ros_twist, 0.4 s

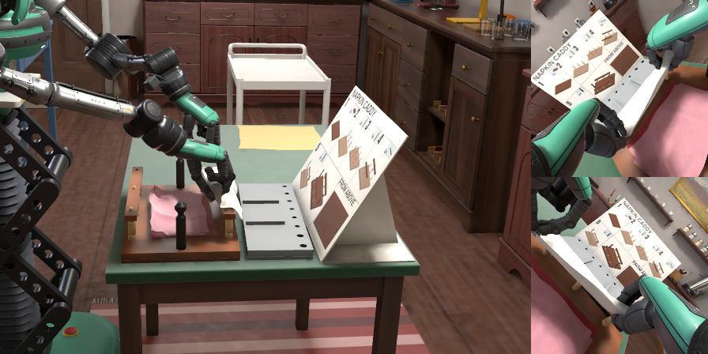R 460 -324 871, 25 -4 -97, 94 26 23, 0, tips 13 35 125, 20 48 121, 4 49 121, -10 38 59, -21 37 55. L 433 -134 891, -5 -2 -100, -93 35 4, 0, tips 12 -36 125, 21 -47 121, 4 -49 120, -10 -38 58, -21 -37 55. Base. Camera 374 -1683 1406, 13 93 -34, 99 -13 3

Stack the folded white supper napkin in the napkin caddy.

right_twist: {linear: {x: -0.028, y: 0.002, z: -0.018}, angular: {x: -0.01, y: -0.03, z: 0.01}}
right_gripper: {position: 0.000}
right_thumb: {thumb_x: 0.000, thumb_y: 0.000, thumb_z: 0.000}
right_index: {index_x: 0.000, index_y: 0.000, index_z: 0.000}
right_middle: {middle_x: 0.000, middle_y: 0.000, middle_z: 0.000}
right_ring: {ring_x: 0.000, ring_y: 0.000, ring_z: 0.000}
right_little: {little_x: 0.000, little_y: 0.000, little_z: 0.000}
left_twist: {linear: {x: -0.040, y: 0.000, z: -0.028}, angular: {x: -0.01, y: 0.09, z: 0.01}}
left_gripper: {position: 0.000}
left_thumb: {thumb_x: 0.000, thumb_y: 0.000, thumb_z: 0.000}
left_index: {index_x: 0.000, index_y: 0.000, index_z: 0.000}
left_middle: {middle_x: 0.000, middle_y: 0.000, middle_z: 0.000}
left_ring: {ring_x: 0.000, ring_y: 0.000, ring_z: 0.000}
left_little: {little_x: 0.000, little_y: 0.000, little_z: 0.000}
cmd_vel: {linear: {x: 0.000, y: 0.000}, angular: {z: 0.000}}
